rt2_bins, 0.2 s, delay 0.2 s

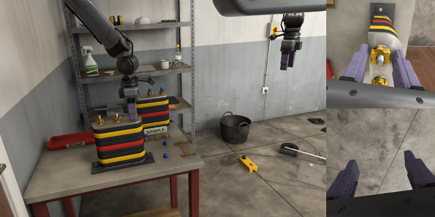R 360 -300 348, 0 0 -100, 65 -76 0, 76. L 206 436 223, 0 0 -100, -100 -2 0, 43. Base. Camera -668 359 573, 93 -5 -36, -7 -100 -5

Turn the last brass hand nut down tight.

0 128 128 128 128 128 128 49 128 128 127 128 128 171 139 128 128 128
